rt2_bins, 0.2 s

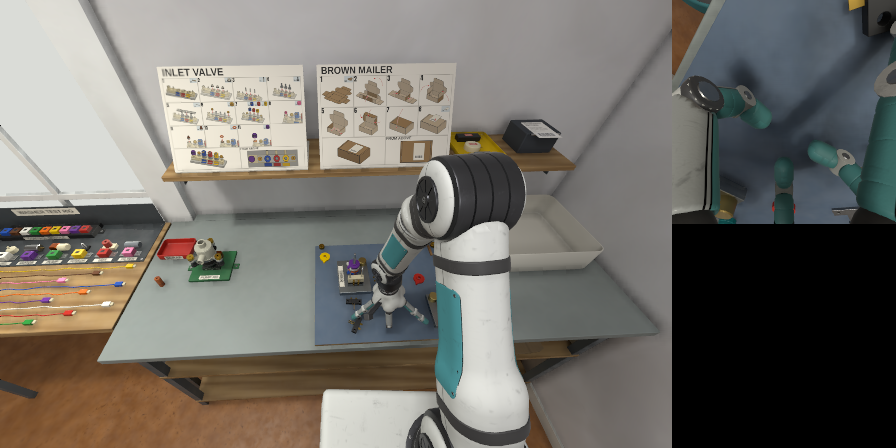R 453 20 30, 3 -15 -99, 99 -11 4, 43, tips 0 -30 133, 113 -36 129, 18 24 132, -17 24 133, -111 -36 131. Base. Camera 24 189 857, 71 1 -71, 2 -100 0

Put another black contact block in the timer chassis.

0 127 131 138 129 129 140 190 128 130 128 128 128 128 127 127 128 128 128 128 128 128 128 128 128 128
